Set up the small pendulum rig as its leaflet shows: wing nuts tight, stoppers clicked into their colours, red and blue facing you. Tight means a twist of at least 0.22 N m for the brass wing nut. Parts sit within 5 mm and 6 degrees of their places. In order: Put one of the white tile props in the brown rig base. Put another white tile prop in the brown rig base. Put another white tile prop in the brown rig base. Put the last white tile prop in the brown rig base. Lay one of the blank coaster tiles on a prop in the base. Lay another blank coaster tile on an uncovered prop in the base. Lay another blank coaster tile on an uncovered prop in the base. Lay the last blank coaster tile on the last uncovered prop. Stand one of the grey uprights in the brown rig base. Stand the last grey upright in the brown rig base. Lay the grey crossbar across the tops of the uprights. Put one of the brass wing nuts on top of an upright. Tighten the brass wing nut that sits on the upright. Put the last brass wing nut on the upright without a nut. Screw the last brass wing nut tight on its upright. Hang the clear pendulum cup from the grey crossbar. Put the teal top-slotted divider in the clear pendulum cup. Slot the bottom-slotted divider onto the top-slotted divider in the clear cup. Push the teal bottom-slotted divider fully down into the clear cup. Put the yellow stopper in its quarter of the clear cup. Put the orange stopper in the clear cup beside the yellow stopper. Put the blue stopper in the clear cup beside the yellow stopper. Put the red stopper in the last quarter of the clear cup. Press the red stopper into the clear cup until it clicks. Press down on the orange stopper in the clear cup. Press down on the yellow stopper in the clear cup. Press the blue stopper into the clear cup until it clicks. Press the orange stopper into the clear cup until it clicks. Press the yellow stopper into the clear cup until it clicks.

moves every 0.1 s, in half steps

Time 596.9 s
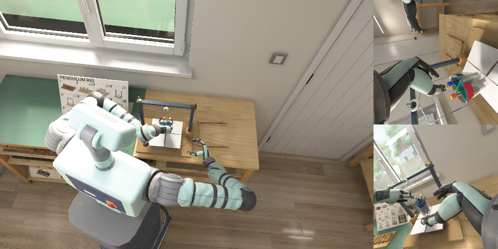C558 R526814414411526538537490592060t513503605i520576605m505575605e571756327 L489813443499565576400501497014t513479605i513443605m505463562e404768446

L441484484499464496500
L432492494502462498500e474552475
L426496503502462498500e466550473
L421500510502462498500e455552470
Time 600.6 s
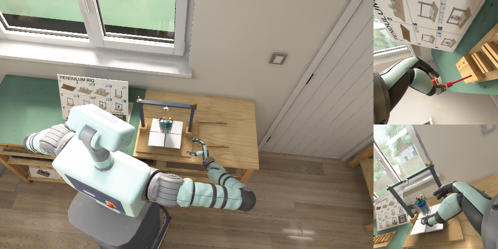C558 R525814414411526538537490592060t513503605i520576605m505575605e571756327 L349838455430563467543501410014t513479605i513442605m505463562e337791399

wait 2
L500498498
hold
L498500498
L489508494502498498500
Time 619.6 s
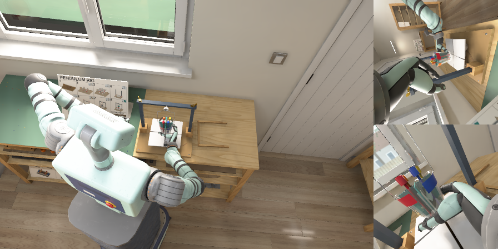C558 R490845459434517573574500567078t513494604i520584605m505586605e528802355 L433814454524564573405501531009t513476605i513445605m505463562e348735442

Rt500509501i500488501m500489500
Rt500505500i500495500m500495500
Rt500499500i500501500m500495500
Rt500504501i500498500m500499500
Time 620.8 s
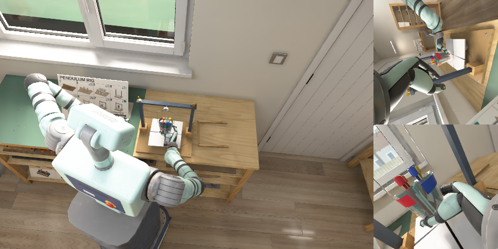C558 R490845459434517573574500567066t513499605i520578605m505577606e528802355 L433814454524564573405501531009t513476605i513445605m505463562e348735442

hold
R503496495
hold
hold
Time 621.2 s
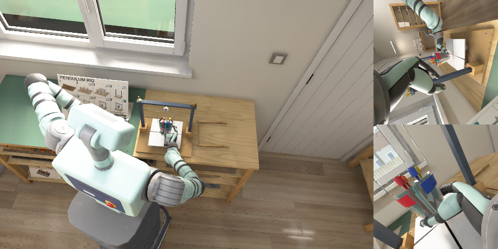C558 R490845459434517573574500567066t513499605i520578605m505577606e529802354 L433814454524564573405501531009t513476605i513445605m505463562e348735442

hold
Lt503499500i499497501m500500501
Lt523488497i500484501m499498514
Lt539472487i500458493m498477537
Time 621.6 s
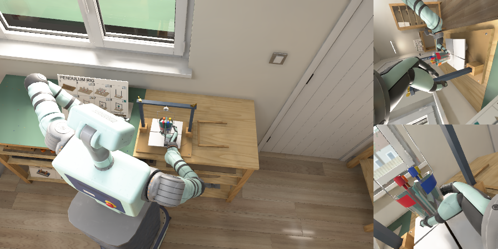C558 R490845459434517573574500567066t512499605i520578605m505577606e529802354 L433814454524564573405501531009t527470604i513434606m504463572e348735442

Lt538458473i508444480m498434536
Lt516453464i506456478m499418511
Lt495461468i508476482m500433484
Lt490477481m501467481
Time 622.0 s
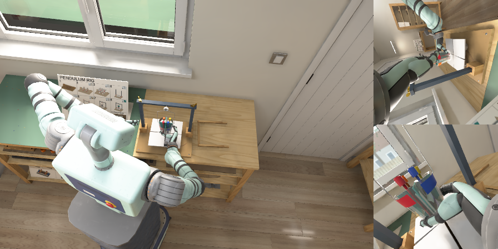C558 R490845459434517573574500567066t512499605i520578605m505577606e529802354 L433814454524564573405501531026t553419566i521382584m503378592e348735442

Lt496492492i502500500m501491493
Lt498505505i495519516m500517512
Lt494519512i492546525m499558517
Lt485530511i493567518m501582489
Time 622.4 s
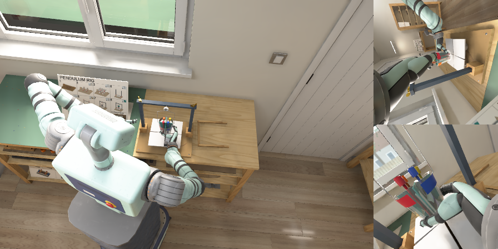C558 R490845459434517573574500567066t512499605i520578605m505577606e529802354 L433814454524564573405501531000t546426573i515412604m502414605e348735442

Lt475537501i498558506m502566464
Lt477531495m504531463
hold
Lt491510498i500505498m500502494
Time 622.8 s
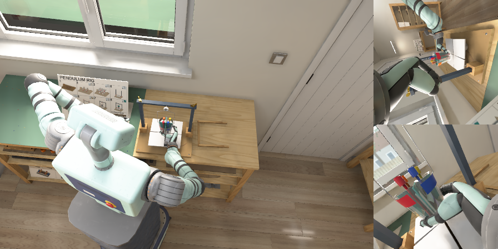C558 R490845459434517573574500567066t512499605i520578605m505577606e529802354 L433814454524564573405501531000t521461570i514457606m505463566e348735442

Lt496502498i500503499m500500496
L517490504499496494500t498501498
L544476512500490484500t499501498i500501500m500500498
L564474507498486476500i500501500
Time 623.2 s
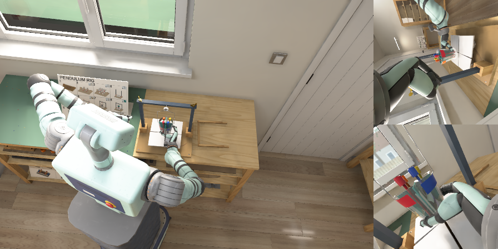C558 R490845459434517573574500567066t512499605i520578605m505577606e529802354 L440811456526562574404509526000t518462568i514459605m505463563e350737443

L571482490496482474500
L575488473497480476500e556564522
L579490460499482480500e570572520
L582492456499484482500e577580513
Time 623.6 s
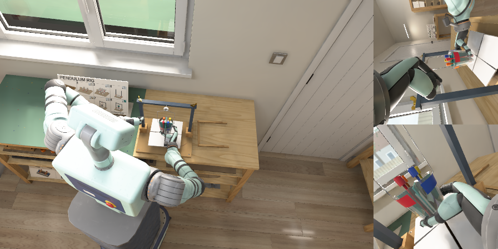C558 R490845459434517573574500567066t512499605i520578605m505577606e529802354 L457809451526560576404526512000t518463568i514460605m505463563e362750448

L585492457498482484500e584580506
L588492465498482486500
L591496473498482488500
L582510492498480488500
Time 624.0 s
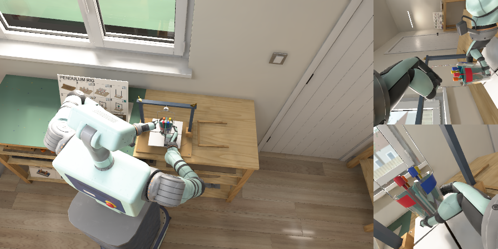C558 R491845459434517573574500567066t512499605i520578606m505577606e529803354 L476809445521559578406535498000t518463568i514460605m505463563e381767447

L565530519498476486500e567556476
L542532526498480488500
L516514514
hold
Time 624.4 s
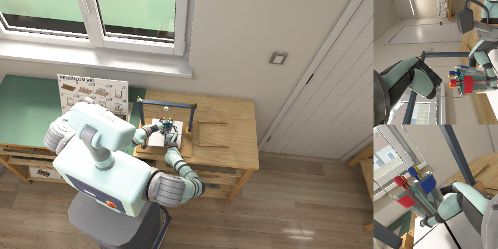C558 R491845459434517573574500567066t512499605i520578606m505577606e529803354 L483814449515559579410541487000t518463568i514460605m505463563e391776443

hold
hold
hold
hold
hold
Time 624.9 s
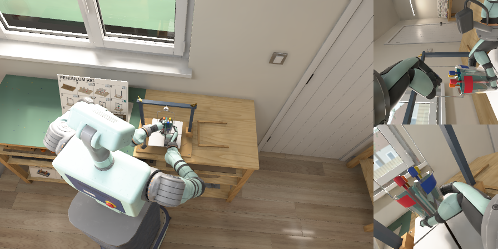C558 R491845458434517573574500567066t512499605i520578606m505577606e529803354 L483814449516559579410541487000t518463568i514460605m505463563e391776443

L500498498
Ri501492501m499494500 L502498498
hold
hold
hold
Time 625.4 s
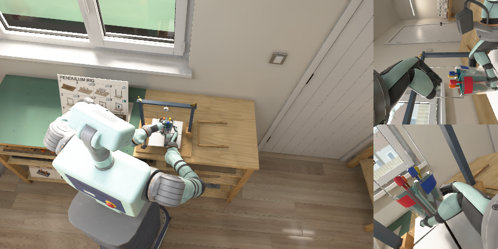C558 R491845459434517573574500567066t512499605i521579606m505577606e529803354 L484814449516559579410541487000t518463568i514460605m505463563e391776443

L507504517498500500500
L513512532496502501500
L510516529
L507518519498502500500
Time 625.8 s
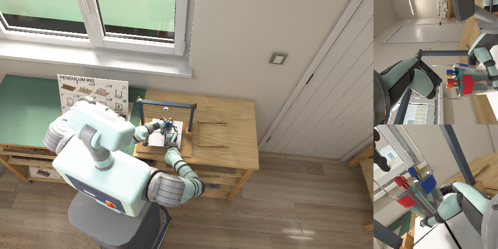C558 R491845459434517573574500567066t512499605i521579606m505577606e529803354 L486817455516560578409540487000t518463568i514460605m505463563e392774444

L503516508
L500512500
L498512498
L497512496
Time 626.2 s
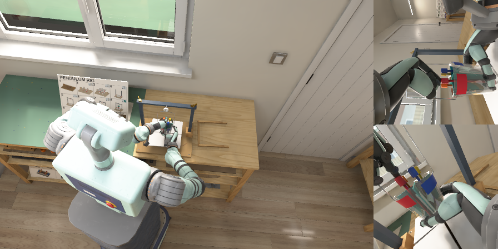C558 R491845458434517573575500567066t512499605i521579606m505577606e529803354 L486820456517561578409540488000t518463568i514458605m505463563e393775444

L497514496e506502499
L498518498
Ri499491500 L498516500498500502500i501505499
L498510498i502509497
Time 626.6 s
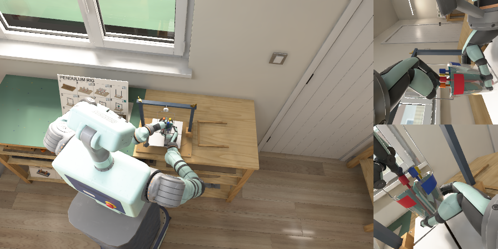C558 R491845458434517573575500567066t511499605i520578606m505577606e529803354 L486822455517560578409541488000t518463568i513452607m505463563e393775444

L498500500
L498488502i502511497
L500480502i501508497
L500474500
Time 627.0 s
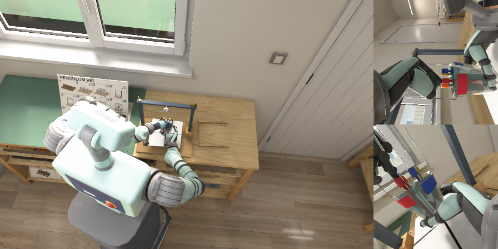C558 R491845459434517573574500567066t512499605i520578605m505577606e529803354 L486819456516561578409540488000t518463568i515463604m505463563e393774444

L498480498i500499500
Li499496502
hold
hold
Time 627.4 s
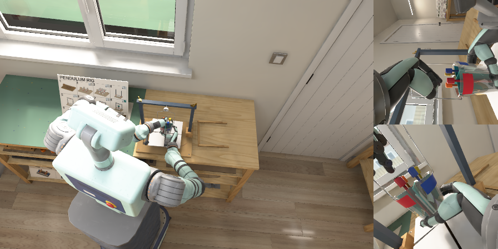C558 R491845458434517573574500567066t512499605i520578605m505577606e529803354 L486817456516561578409540488000t518463568i515461604m505463563e392773445

L503498518500494500500i500499500
Rt503514501 L503498534500488500500e512494502
L502504530500490500500
L503508518500494500500
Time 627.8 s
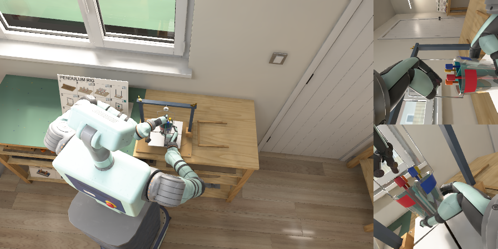C558 R491845459434517573574500567066t513498605i520578605m505577606e529803354 L487818462511561578410540482000t518463568i515460604m505463563e394773445

L499510506
L498512498
L499512496
L499512496i499497501
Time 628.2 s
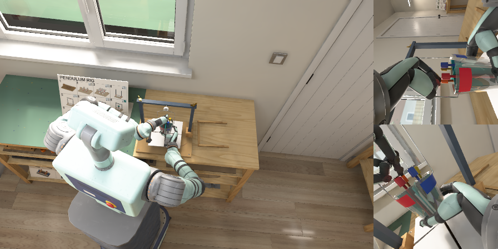C558 R491845458434517573574500567066t513498605i520578605m505577606e529803354 L487820462511561579410540481000t518463568i514457605m505463563e395774444

L498514498i500503499
L498516498
L498514498i502511497
L496510501i502511497
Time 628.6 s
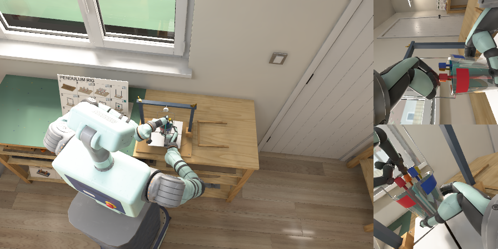C558 R491845458434517573574500567066t512498605i520578605m505577606e529803354 L487822462511560579410540482000t518463568i513450607m505463563e395776443

L496498503i502514496
L496488503
L496478503
L498474500i501505498e499484508
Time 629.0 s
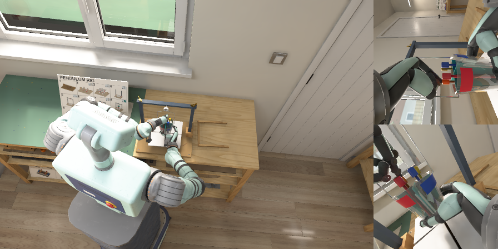C558 R491845459434517573574500567066t513498605i520578605m505576606e529803354 L487819463511561578410540481000t518463567i515463604m505463563e394774444

Rt501514501m501495500 L500480498i500501500
Li499497501
Li499496501
hold
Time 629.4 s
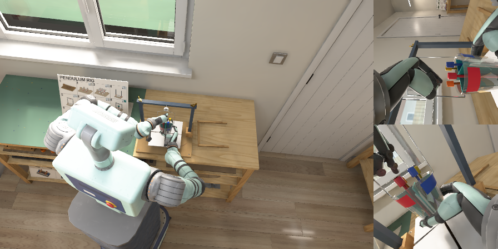C558 R491845458434517573574500567066t513498605i520578605m506577606e529802354 L487817463511561578410540481000t518463567i515462604m505463563e394773445

hold
hold
L514496498500516500500
L530498496502532500500
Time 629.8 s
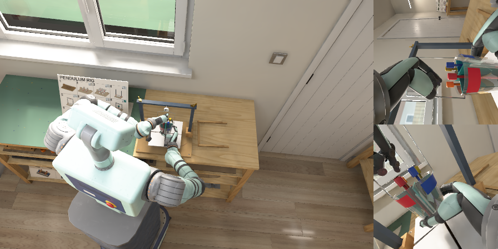C558 R491845459434517573574500567066t513498605i520578605m506577606e529802354 L488817463514561578409540486000t518463567i514460604m505463563e394771446

L534500497500536500500
L532502497500534498500e512464514
L518506497500520498500e509480509
L502510498498508500500e502498502
